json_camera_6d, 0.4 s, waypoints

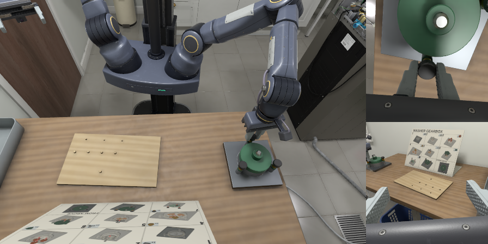R -539 -332 698, 57 75 -34, -81 44 -40, 110. L 239 48 709, -5 56 82, -98 14 -16, 24. Base. Camera 1543, 5 -57 -82
{"right": {"position": [-0.539, -0.332, 0.698], "rotation": [0.152, -0.501, -0.852, -0.806, 0.436, -0.400], "gripper": 0.110}, "left": {"position": [0.239, 0.048, 0.709], "rotation": [0.205, 0.814, -0.544, -0.978, 0.143, -0.155], "gripper": 0.024}, "base": [0.000, 0.000, 0.000]}

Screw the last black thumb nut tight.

{"right": {"position": [-0.539, -0.332, 0.697], "rotation": [0.152, -0.501, -0.852, -0.806, 0.436, -0.400], "gripper": 0.110}, "left": {"position": [0.239, 0.049, 0.708], "rotation": [-0.637, 0.615, -0.465, -0.769, -0.546, 0.332], "gripper": 0.000}, "base": [0.000, 0.000, 0.000]}
